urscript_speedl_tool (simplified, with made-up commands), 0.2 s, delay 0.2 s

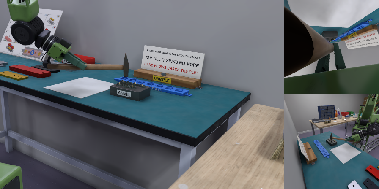R -194 249 1092, 83 55 5, -6 0 100, 15. Camera 338, 1 30 95, 100 -5 0

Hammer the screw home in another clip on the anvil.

speedl(in_tool([-0.024, -0.022, 0.000, -0.01, -0.03, -0.01]), a=5)
rq_move(232)
